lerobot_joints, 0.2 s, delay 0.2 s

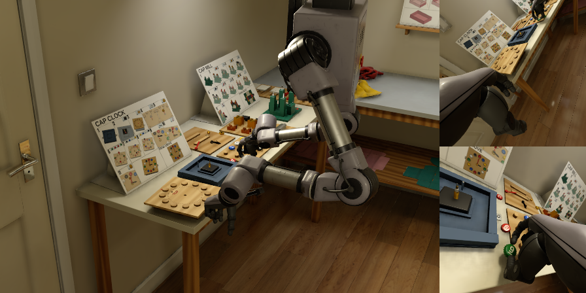R joints -20 4 94 -28 -49 57, 338 -358 28, 0 0 -100, 75 -66 0, 13, tips 15 26 109, 22 63 110, 5 45 63, -12 43 57, -28 40 51. L joints -38 19 130 36 -59 -39, 240 252 113, 0 0 -100, -72 70 0, 63, tips 15 -8 124, 24 -86 125, 5 -86 125, -11 -40 66, -27 -38 59. Torso joints 695. Base. Camera -193 1593 1037, 29 -86 -42, -95 -32 0
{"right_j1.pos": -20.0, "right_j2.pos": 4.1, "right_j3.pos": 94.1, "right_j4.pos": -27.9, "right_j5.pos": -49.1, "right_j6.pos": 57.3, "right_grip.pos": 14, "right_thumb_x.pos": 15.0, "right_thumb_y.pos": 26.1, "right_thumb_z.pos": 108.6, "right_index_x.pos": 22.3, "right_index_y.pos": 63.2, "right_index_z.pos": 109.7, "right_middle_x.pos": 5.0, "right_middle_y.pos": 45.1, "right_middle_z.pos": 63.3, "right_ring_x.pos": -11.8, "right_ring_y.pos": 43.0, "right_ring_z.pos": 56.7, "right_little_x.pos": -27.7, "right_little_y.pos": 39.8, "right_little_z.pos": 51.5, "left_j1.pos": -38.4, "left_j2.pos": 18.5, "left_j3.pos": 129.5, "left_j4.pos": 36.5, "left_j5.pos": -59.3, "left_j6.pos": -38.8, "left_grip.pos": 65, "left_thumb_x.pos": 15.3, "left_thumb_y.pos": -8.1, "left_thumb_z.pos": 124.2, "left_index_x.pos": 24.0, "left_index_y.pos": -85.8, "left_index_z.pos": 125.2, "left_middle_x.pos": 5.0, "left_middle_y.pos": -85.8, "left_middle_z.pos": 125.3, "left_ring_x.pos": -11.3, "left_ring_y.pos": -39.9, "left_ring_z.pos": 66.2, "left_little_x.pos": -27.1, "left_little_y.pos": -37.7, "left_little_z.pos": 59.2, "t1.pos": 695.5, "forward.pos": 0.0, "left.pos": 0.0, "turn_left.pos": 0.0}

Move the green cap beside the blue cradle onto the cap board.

{"right_j1.pos": -21.0, "right_j2.pos": 18.2, "right_j3.pos": 92.6, "right_j4.pos": -15.4, "right_j5.pos": -47.3, "right_j6.pos": 59.7, "right_grip.pos": 0, "right_thumb_x.pos": 16.4, "right_thumb_y.pos": 35.0, "right_thumb_z.pos": 105.4, "right_index_x.pos": 21.4, "right_index_y.pos": 54.3, "right_index_z.pos": 105.5, "right_middle_x.pos": 5.0, "right_middle_y.pos": 45.1, "right_middle_z.pos": 62.4, "right_ring_x.pos": -11.6, "right_ring_y.pos": 43.1, "right_ring_z.pos": 56.9, "right_little_x.pos": -27.4, "right_little_y.pos": 39.7, "right_little_z.pos": 52.1, "left_j1.pos": -38.4, "left_j2.pos": 18.5, "left_j3.pos": 129.6, "left_j4.pos": 36.4, "left_j5.pos": -59.4, "left_j6.pos": -38.8, "left_grip.pos": 66, "left_thumb_x.pos": 15.3, "left_thumb_y.pos": -8.4, "left_thumb_z.pos": 124.2, "left_index_x.pos": 23.8, "left_index_y.pos": -86.1, "left_index_z.pos": 125.2, "left_middle_x.pos": 5.0, "left_middle_y.pos": -86.5, "left_middle_z.pos": 125.4, "left_ring_x.pos": -11.5, "left_ring_y.pos": -39.7, "left_ring_z.pos": 65.6, "left_little_x.pos": -27.1, "left_little_y.pos": -37.7, "left_little_z.pos": 59.1, "t1.pos": 695.5, "forward.pos": 0.2, "left.pos": -0.3, "turn_left.pos": 0.0}
